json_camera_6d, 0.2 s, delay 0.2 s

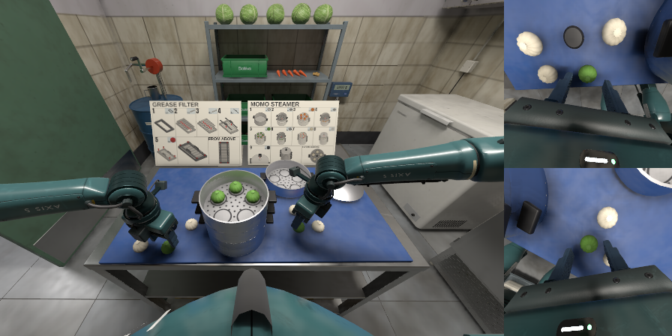R 152 155 521, -11 70 71, 68 -47 56, 56. L -247 200 472, 0 76 65, 96 18 -21, 56. Base. Head 0 40. Camera 524, 0 -77 -64
{"right": {"position": [0.152, 0.155, 0.521], "rotation": [-0.722, -0.544, 0.427, 0.683, -0.466, 0.562], "gripper": 0.056}, "left": {"position": [-0.247, 0.200, 0.472], "rotation": [0.277, -0.626, 0.729, 0.961, 0.181, -0.209], "gripper": 0.056}, "base": [0.000, 0.000, 0.000], "head": [-0.001, 0.698]}

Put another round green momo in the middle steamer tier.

{"right": {"position": [0.151, 0.155, 0.521], "rotation": [-0.722, -0.544, 0.427, 0.683, -0.467, 0.562], "gripper": 0.056}, "left": {"position": [-0.248, 0.224, 0.494], "rotation": [0.277, -0.625, 0.730, 0.961, 0.181, -0.209], "gripper": 0.048}, "base": [0.000, 0.000, 0.000], "head": [-0.002, 0.698]}
